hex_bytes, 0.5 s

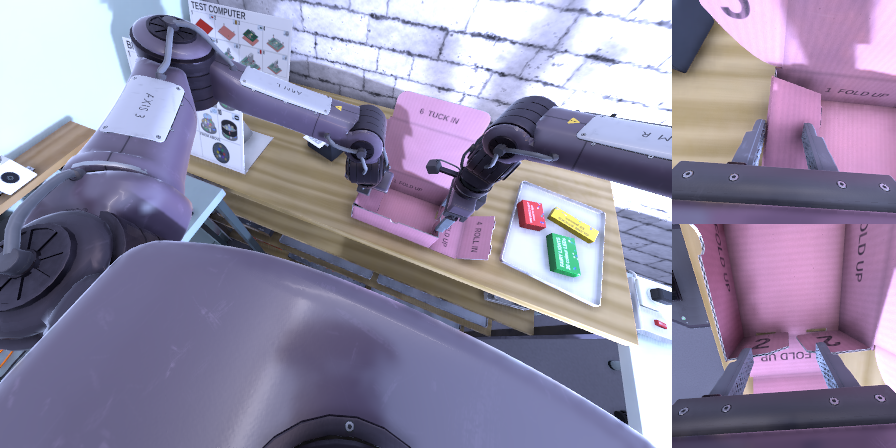R 288 517 295, 0 100 1, 41 -1 91, 71. L 103 523 408, 21 85 48, 91 0 -41, 41. Base. Head 24 62. Camera 601, 0 89 46, 100 0 0

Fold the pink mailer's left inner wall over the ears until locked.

80080080080080080058575A7E5917800800800A2E800800800800800
